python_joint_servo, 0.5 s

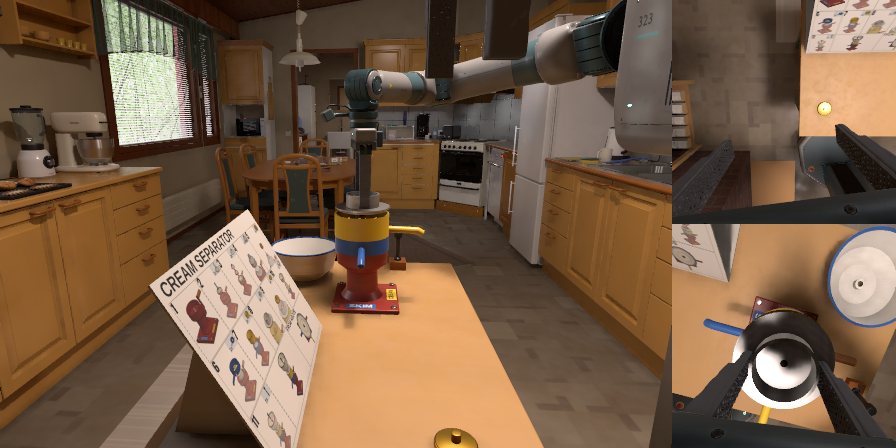R joints 74 60 -80 110 -99 89 -130, 551 -362 257, 0 0 -100, -1 -100 0, 79. L joints 105 54 -84 107 -76 105 -125, 554 320 494, 0 0 -100, 0 -100 0, 128. Torso joints 813. Base. Camera 674 667 449, -5 -97 -24, -100 6 -1
right.servo_j([1.298, 1.053, -1.400, 1.926, -1.725, 1.550, -2.271])
right.gripper.move(0.079)
left.servo_j([1.824, 0.944, -1.458, 1.867, -1.331, 1.828, -2.180])
left.gripper.move(0.128)
torso.move(0.813)
base.move(0.000, 0.000, 0.000)

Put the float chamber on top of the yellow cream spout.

right.servo_j([1.285, 1.050, -1.405, 1.919, -1.736, 1.537, -2.274])
right.gripper.move(0.069)
